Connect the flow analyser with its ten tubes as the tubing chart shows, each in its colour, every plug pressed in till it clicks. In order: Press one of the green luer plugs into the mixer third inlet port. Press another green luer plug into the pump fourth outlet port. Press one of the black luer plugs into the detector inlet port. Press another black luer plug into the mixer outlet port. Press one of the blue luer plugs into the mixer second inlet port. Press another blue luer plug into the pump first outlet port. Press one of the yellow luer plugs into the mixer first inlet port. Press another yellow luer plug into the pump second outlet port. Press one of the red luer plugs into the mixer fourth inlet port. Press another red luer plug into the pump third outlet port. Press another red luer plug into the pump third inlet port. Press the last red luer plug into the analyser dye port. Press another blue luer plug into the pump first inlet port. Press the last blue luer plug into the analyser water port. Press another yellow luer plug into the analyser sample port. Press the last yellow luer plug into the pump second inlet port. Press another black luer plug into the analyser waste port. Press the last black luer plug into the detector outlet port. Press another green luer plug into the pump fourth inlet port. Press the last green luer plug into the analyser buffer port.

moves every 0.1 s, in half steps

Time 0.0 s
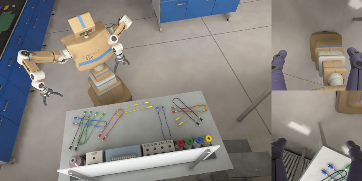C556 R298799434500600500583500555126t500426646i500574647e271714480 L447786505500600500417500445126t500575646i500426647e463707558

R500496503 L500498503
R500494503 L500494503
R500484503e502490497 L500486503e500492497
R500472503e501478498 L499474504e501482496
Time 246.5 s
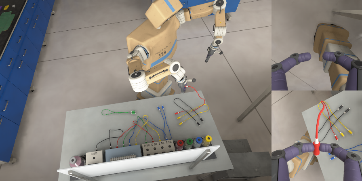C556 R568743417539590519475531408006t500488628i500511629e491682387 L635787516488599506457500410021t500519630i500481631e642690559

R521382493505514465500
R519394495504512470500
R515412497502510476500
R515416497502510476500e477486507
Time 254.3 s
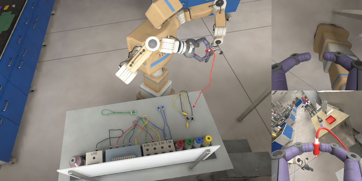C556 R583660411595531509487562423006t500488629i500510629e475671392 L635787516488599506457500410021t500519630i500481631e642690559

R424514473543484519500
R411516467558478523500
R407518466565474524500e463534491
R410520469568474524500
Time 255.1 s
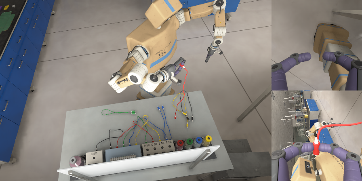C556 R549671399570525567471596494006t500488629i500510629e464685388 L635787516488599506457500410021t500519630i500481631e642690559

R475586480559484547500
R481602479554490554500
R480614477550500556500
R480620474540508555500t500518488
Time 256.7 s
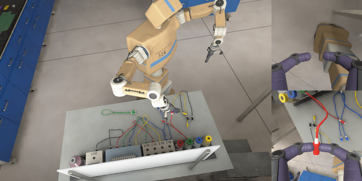C556 R541755372538592508409536519006t500488629i500510629e464691386 L635787516488599506457500410021t500519630i500481631e642690559

R482566468427492521500
R479560468432492515500
R477556468437496509500
R471552466439500505500
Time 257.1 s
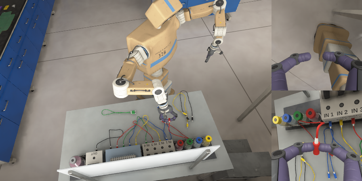C556 R536769363528589463404529498006t500488629i500510629e465694385 L635787516488599506457500410021t500519630i500481631e642690559

R463544463443504504500
R453534460446508500500
R435522453443512501500e498546496
R425510453445514502500e499550494
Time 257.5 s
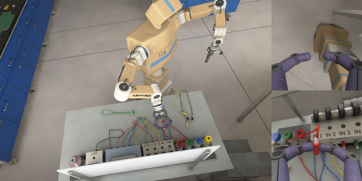C556 R526776352523566429404525492006t500488629i500510629e466702384 L635787516488599506457500410021t500519630i500481631e642690559

R439502464458512505500e513540493
R466500475472508506500e517546495
R478500480478506505500e496564502
R472500480481506505500e477564513
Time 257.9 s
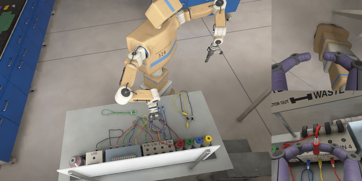C556 R517777345517548414402521493006t500488629i500510629e466713384 L635787516488599506457500410021t500519630i500481631e642690559

R466496478482508506500e474546513
R471496479482508506500e489524507
R479516465472510513500e532520495
R488544447460512522500e585532486
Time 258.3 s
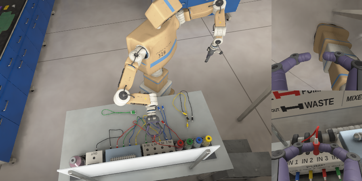C556 R511778338508535407401513497006t500488629i500510629e464720385 L635787516488599506457500410021t500519630i500481631e642690559

R496552443461512523500e605536487
R502546453471508518500e598536496
R502542471484504510500e580528505
R502540488495502503500
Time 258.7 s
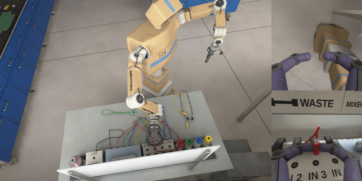C556 R511789327499514401400500501006t500488629i500510629e484727384 L635787515488599506457500410021t500519630i500481631e642690559

R500526497
R500508500
hold
hold
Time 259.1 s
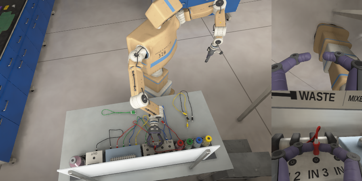C556 R511793327498514401400500502006t500488629i500510629e488729384 L635787516488599506457500410021t500519630i500481631e642690559

hold
hold
hold
R502494504
hold
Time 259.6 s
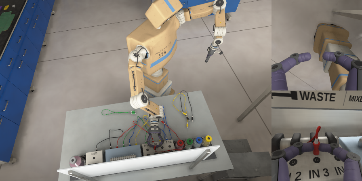C556 R511792327498514401400500502006t500488629i500510629e488729384 L635787516488599506457500410021t500519630i500481631e642690559

hold
R496508502497500498500
R494518501494500495500
R497516500
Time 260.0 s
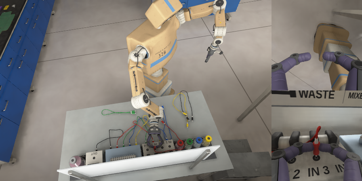C556 R511795326499511401400502502006t500488629i500510629e490731385 L635787516488599506457500410021t500519630i500481631e642690559

R499508502498500499500
R499506504
R498506503
R500510503
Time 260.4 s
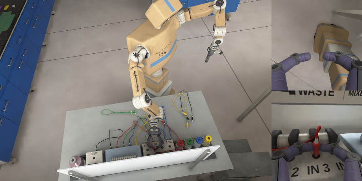C556 R510797326499511401400502502006t500488629i500510629e492732386 L635787516488599506457500410021t500519630i500481631e642690559

R500514503
R499520504
R499522504
hold
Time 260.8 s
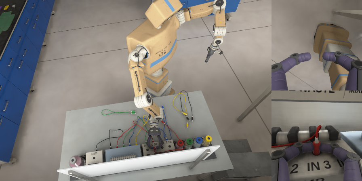C556 R511799326499510401400502502006t500488629i500511629e494734387 L635787516488599505457500410021t500519630i500481631e642690559

Rt500518487i500472478
R500508503
R499502504
hold
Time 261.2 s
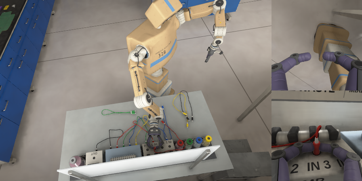C556 R511799326499511401400502502006t500488629i500511630e494733387 L635787516488599506457500410021t500519630i500481631e642690559

hold
hold
R500496503
R500492503
R500492503
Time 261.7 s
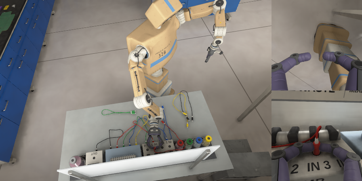C556 R511799326499512401400502502006t500488629i500511630e493733386 L635787516488599506457500410021t500519630i500481631e642690559

R500492503498500499500
hold
hold
R500496503t500510494i500484490
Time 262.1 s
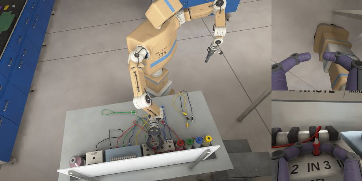C556 R511799326499511401400503502006t500488629i500511630e493733386 L635787516488599506457500410021t500519630i500481631e642690559

R500498503t500499500i500499500
Rt500498500i500501500
Rt500496500i500503500
R499498502t500493501i500507500
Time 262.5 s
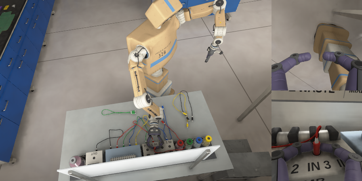C556 R511799326499511401400503502012t500485629i500513630e493733386 L635787516488599506457500410021t500519630i500481631e642690559

Rt500493500i500507500
Rt500497500i500506500
R499496507i500502500
R499490527
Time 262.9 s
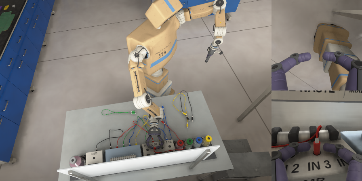C556 R511799327499511401400503502023t500480630i500519630e493733386 L635787516488599506457500410021t500519630i500481631e642690559

R498484547
R498480554
R497478559500500500500
R493474573507496501500
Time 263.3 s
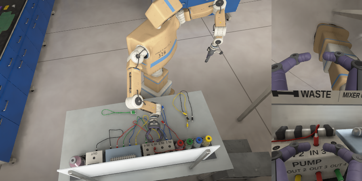C556 R510795339498513401400503502022t500480630i500519630e480737387 L635787516488599506457500410021t500519630i500481631e642690559

R490470587517490504500
R501480588531482509500
R515494584543474514500
R522506556538476513500
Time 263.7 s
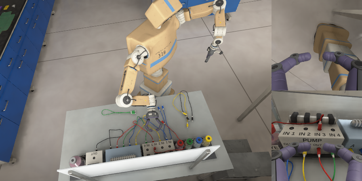C556 R512793357510538408401496488022t500480630i500519630e463734389 L635787516488599506457500410021t500519630i500481631e642690559

R523514526528484510500
R524518509522488507500
R521518506522488507500
R521518509522488507500e531474481
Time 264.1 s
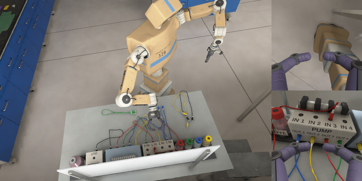C556 R517798359515553417403493478022t500480630i500519630e464731388 L635787516488599506457500410021t500519630i500481631e642690559

R523518510522488507500e558452472
R522516507522488507500e569424471
R514514501520492511500e549428477
R513514500521492512500
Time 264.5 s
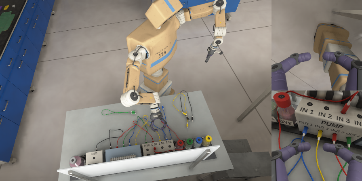C556 R521802360517566427405491469022t500480630i500519630e475718382 L635787516488599506457500410021t500519630i500481631e642690559

R516514505523490510500
R521516506523488510500e491492498
R522514505521488509500e490502500
R528520510530484514500e511494499
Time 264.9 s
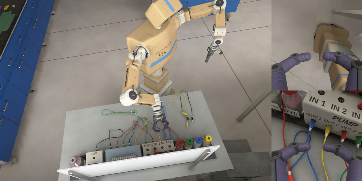C556 R526807361517579441409489459022t500480630i500519630e474715382 L635787516488599506457500410021t500519630i500481631e642690559

R539528518539482518500
R543526532545480523500
R538522546548480523500
R523508554544484522500
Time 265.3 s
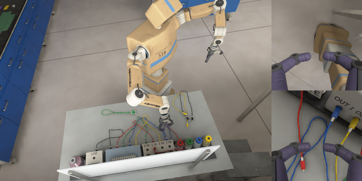C556 R534814369509596472418491443022t500480630i500519630e484713382 L635787516488599506457500410021t500519630i500481631e642690559

R507494559539488521500
R494480562539490518500
R487470561538492517500
R482474557533494516500
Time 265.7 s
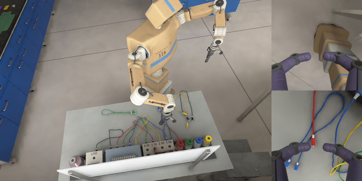C556 R533810383497600499424497435022t500480630i500519630e490710382 L635787516488599506457500410021t500519630i500481631e642690559

R480490551526496513500
R486520537518498509500
R492544519509498505500
R495536509
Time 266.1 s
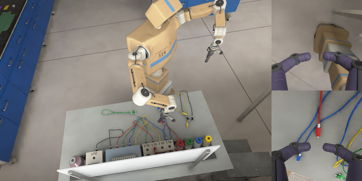C556 R530815390491599510425500433022t500480630i500519630e493713382 L635787516488599506457500410021t500519630i500481631e642690559

R496512502502500501500
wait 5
R499498502
hold
hold
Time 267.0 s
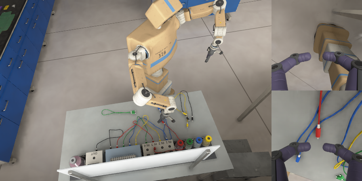C556 R530816389490599511425500433022t500480630i500519630e494714382 L635787516488599506457500410021t500519630i500481631e642690559

R501522496
R502544491
R502546491
R501534496
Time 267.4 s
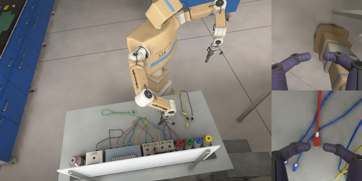C556 R531825387490599511425500433022t500480630i500519630e497719383 L635787516488599506457500410021t500519630i500481631e642690559

R500530500
R499526502
R499514502
hold
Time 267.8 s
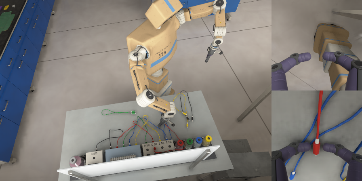C556 R531829387490599511425500433022t500480629i500519630e498722384 L635787516488599506457500410021t500519630i500481631e642690559

Rt500500501
hold
Rt500505501i500496501
Rt500505500
Ri500495500
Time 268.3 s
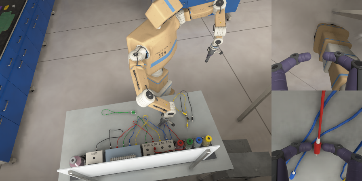C556 R531829387490599511425500433016t500484630i500517631e498722384 L635787516488599506457500410021t500519630i500481631e642690559

Rt500503500i500495500
Ri500494500
Rt500503500i500500499
Rt500503500i500501500
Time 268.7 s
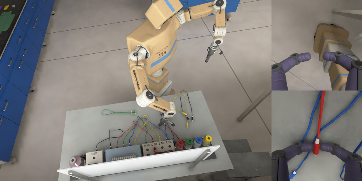C556 R531829387490599511425500433010t500486630i500513631e498722384 L635787516488599506457500410021t500519630i500481631e642690559

Rt500504500i500502499
Rt500504500
Rt500504500
Rt500502498i500494497
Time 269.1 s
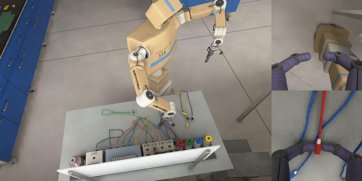C556 R531829387490599511425500433010t500490630i500516631e498722384 L635787516488599506457500410021t500519630i500481631e642690559

Rt500509493i500482490
Rt500516487i500472480
Rt500518486i500471478
hold
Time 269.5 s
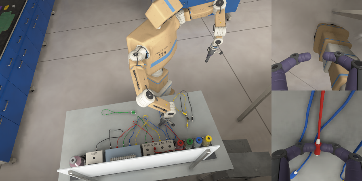C556 R531829387490599511425500433007t500490629i500514630e498722384 L635787516488599506457500410021t500519630i500481631e642690559

Rt500519486i500471478
Rt500519485
Ri500470477
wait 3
Re495518503
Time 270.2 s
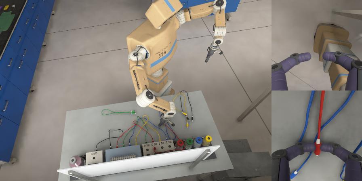C556 R531829387490599511425500433007t500490630i500514630e498722384 L635787516488599506457500410021t500519630i500481631e642690559

Re486528504
Re489524504
R497478500
R497450500498500499500
